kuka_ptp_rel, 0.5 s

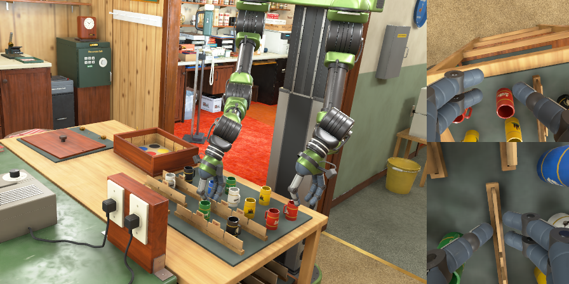R joints -36 40 51 -22 -63 -140, 633 138 52, -9 -1 -100, -100 -1 9, 10, tips 0 -14 146, 12 14 147, -12 14 147. L joints 30 18 103 27 -90 142, 556 435 148, 0 0 -100, 96 -28 0, 30, tips 0 24 145, 12 -23 146, -12 -23 146. Torso joints 693. Base. Camera 1520 948 675, -69 -64 -34, -70 71 9

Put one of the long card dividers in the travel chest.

R: PTP_REL {A1 -0.03, A2 0.13, A3 -0.61, A4 -0.10, A5 0.42, A6 0.23}
R: GRIP(0.0)
R: SET_thumb({thumb_x 0.0, thumb_y 5.1, thumb_z 0.1})
R: SET_index({index_x 0.0, index_y -4.0, index_z -0.3})
R: SET_middle({middle_x 0.0, middle_y -4.0, middle_z -0.3})
L: PTP_REL {A1 -0.02, A2 0.04, A3 -0.08, A4 -0.01, A5 0.03, A6 0.00}
L: GRIP(30.2)
